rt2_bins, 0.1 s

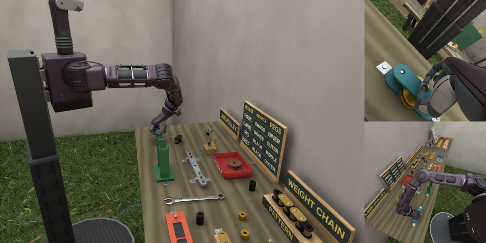R 421 -82 37, 0 -1 -100, -97 24 0, 7, tips 15 25 90, 16 51 92, 6 37 53, -8 35 48, -18 34 43. Base. Camera -108 -1163 593, 49 79 -37, 85 -53 0

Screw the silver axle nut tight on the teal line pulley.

0 128 127 128 128 128 88 255 128 128 128 128 128 128 128 128 128 128 129 127 128 129 127 128 128 128
